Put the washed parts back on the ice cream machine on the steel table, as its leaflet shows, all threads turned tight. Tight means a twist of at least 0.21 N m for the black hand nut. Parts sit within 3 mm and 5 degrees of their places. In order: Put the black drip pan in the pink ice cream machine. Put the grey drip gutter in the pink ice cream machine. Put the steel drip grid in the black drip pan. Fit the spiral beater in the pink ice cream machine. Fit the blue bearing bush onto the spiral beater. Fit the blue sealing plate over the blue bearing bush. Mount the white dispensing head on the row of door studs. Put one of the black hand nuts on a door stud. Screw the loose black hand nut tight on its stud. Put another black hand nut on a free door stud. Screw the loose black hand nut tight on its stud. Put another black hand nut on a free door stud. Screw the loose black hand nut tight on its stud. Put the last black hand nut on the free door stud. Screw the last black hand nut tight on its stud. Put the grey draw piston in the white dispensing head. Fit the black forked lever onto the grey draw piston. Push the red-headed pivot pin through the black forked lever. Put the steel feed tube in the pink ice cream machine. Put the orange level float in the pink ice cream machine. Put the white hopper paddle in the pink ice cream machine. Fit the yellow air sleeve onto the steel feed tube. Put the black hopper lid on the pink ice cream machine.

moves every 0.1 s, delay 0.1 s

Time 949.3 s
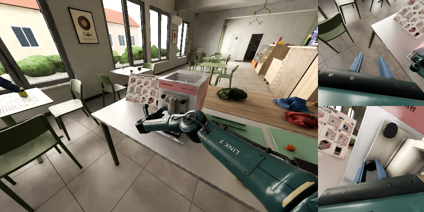C530 R508593403555499583579467448027e529558316 L381530327487576563598500520043e369517225

R500500500532500549500
R499500500532499550500
R499500500532499549500
R499500500530499545500
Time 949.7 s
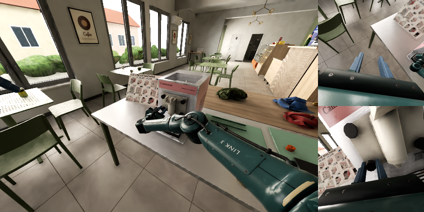C530 R508593403555500583575543450027e530560315 L381530327487576563598500520043e369517225

R500500500519499528500
R499500500507499509500
hold
hold
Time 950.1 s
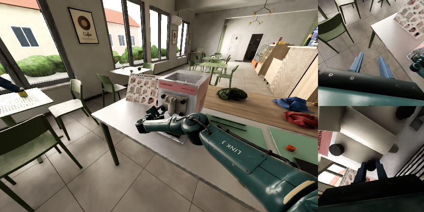C530 R509593403555500583555576464027e531560316 L381530327487576563598500520043e369517225

R499500500487500480510
R499500500474500460507
R500500500470499453500
R501500500470500453500
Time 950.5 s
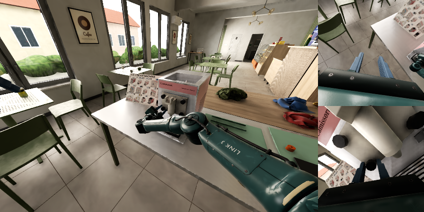C530 R508593403555500584580529448034e530558316 L381530327487576563598500520043e370518225

R501500500469500453500
R500500500469500453500
R500500500470500453500
R500500500469500452500
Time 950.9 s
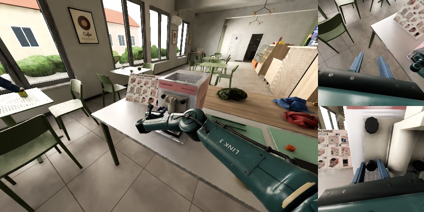C530 R508593403555500584575457451034e528555315 L381530327487576563598500520043e369518225

R500500500469501453500
R500500500470501454500
R500500500470500454500
R500500500469500453500e501500500
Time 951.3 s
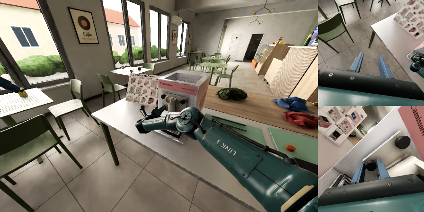C530 R508593403555500583513401491034e525553315 L381530327487576563598500520043e369517225

R500500500469500453500
R501500500470500454500e502501501
R499499500469500453500
R500500500469501453500e501502499
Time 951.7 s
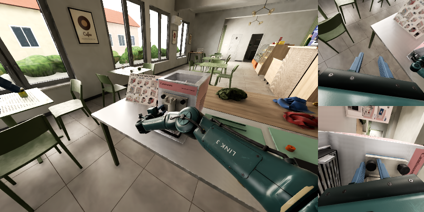C530 R509593403555500583454417531034e525554315 L381531327487576563598500520043e369518225

R500499500470500453500
R501501500470500453500e501501500
R499500500469500453500
R500500500469501453500e499500499
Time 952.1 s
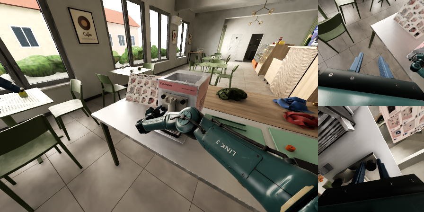C530 R508593403556499583418487555034e525554315 L381531327487576563598500520043e369518225

R500499500469500453500e501501501
R501500500469500453500
R500500500470500453500e499502501
R499500500470500453500
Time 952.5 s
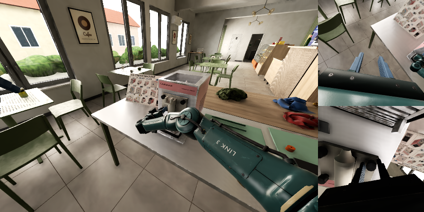C530 R508593403555499583438566542034e525555315 L381531327487576563598500520043e369518225

R501500501470501453500e501503500
R500499500470501453500
R500501500469501454500
R499500500473500460466
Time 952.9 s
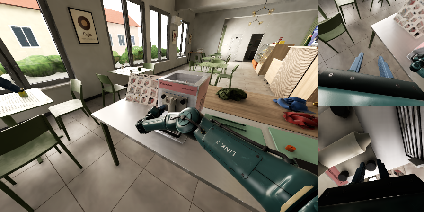C530 R508593403556499583509599495034e525554314 L381530327487576563598500520043e369518225

R500500500495500491500
R500500500518500527500
R500500500527500543500
R500500500529499545500
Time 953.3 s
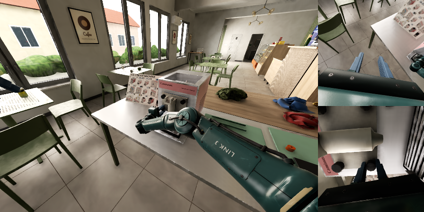C530 R508593403556499583497600503026e525554314 L381531327487576563598500520043e369518225

R500500500530499546500
R500500500530500546500
R500500500529500546500
R500500500529500545500
